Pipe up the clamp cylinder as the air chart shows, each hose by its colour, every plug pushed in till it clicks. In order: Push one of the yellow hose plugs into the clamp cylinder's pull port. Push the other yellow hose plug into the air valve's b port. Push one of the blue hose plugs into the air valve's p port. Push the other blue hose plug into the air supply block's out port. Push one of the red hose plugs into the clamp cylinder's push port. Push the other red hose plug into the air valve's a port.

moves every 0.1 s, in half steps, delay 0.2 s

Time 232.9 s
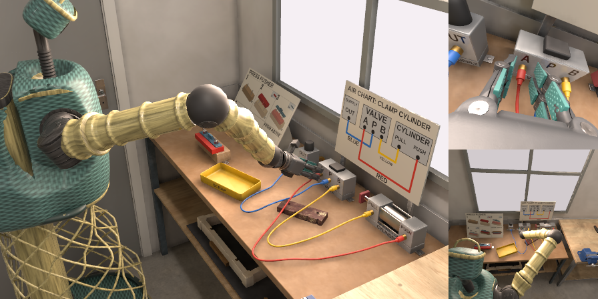C529 R571752661576554537544499410034e481639566

R437428468e447434456
R436428470e444434458
R438436470e445440462
R445444475e447448467
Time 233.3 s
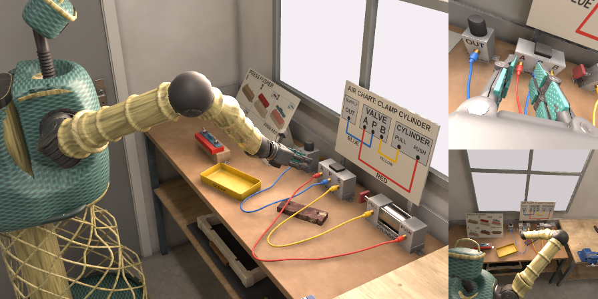C529 R559737654576554537544499410034e472626558

R458456481e458462474
R471470485e468472482
R485484493e483484493
Re496494499
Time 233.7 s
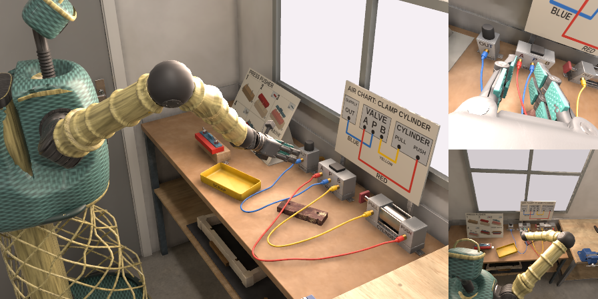C529 R548725649576554537545499410034e461615550

hold
hold
hold
hold
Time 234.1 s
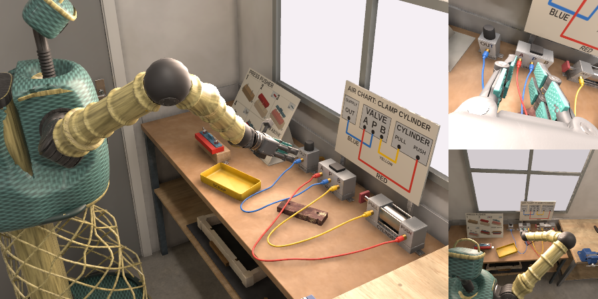C529 R547724648576554537544499410034e459613549

hold
hold
hold
hold
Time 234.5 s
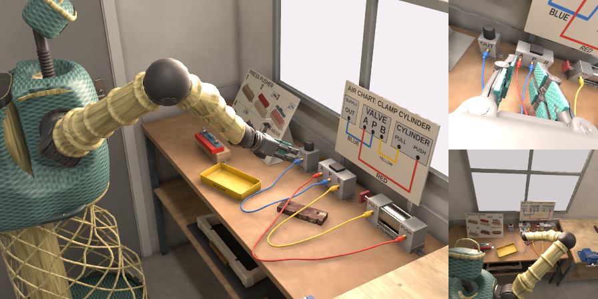C529 R547724648576554537544499410034e459613549

hold
hold
hold
hold
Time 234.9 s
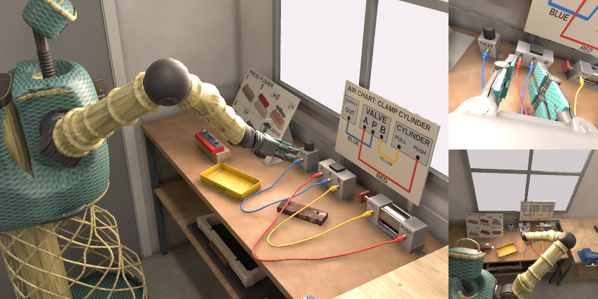C529 R547724648576554537544499410034e459613549

done
